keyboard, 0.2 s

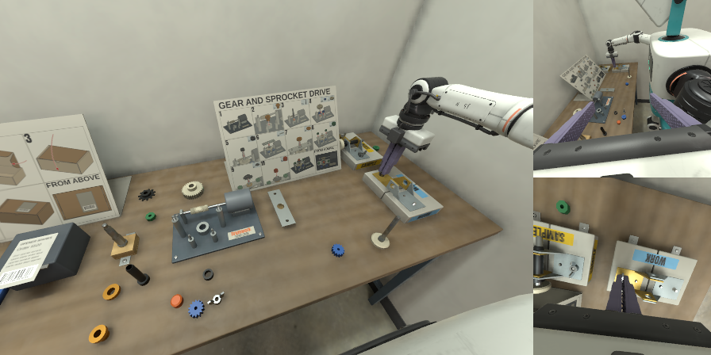R 400 438 501, 0 100 -1, 38 -1 -93, 3. L -313 116 -20, 76 45 46, 51 2 -86, 128. Base. Head -17 43. Camera 1361, 0 69 73, 100 0 0

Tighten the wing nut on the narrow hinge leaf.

R> e2 x3
